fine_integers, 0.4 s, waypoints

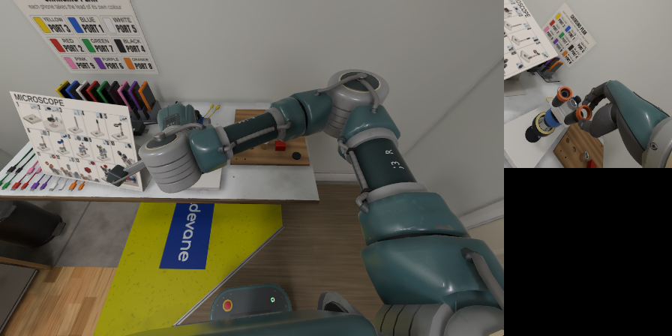R 492 127 277, 52 -5 -85, 82 29 49, 25, tips 15 25 124, 24 66 126, 5 64 125, -10 43 56, -22 42 51. Base. Head -6 55. Camera 124 -8 622, 58 -6 -82, -10 -99 0
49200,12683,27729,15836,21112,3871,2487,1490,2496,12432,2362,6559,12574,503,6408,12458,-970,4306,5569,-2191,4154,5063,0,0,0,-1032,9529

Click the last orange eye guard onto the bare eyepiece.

49545,12589,27117,15814,21125,3842,1010,1902,5987,11120,2083,4565,11875,546,4943,11836,-980,4329,5557,-2150,4134,5093,52,23,5,-919,9500
